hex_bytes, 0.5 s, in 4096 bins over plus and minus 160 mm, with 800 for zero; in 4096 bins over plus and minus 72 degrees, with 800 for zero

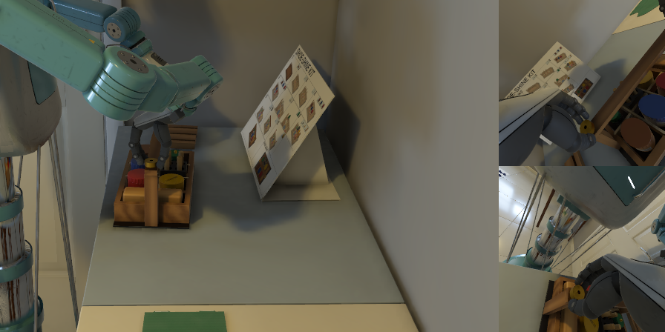R -172 640 1414, 0 100 0, -88 0 47, 27, tips 15 26 124, 24 67 125, 6 68 125. L -181 639 1726, 0 100 0, -99 0 15, 28, tips 15 -25 125, 24 -68 126, 6 -68 126. Base. Camera 800, 2 41 91, 100 -5 0

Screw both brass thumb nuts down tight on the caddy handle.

7F98067FB8067FB3C3D1A80183E8008007CC8008007BF8007F67F97F18008053A7CA27FF7F780180185780180084C800800800800
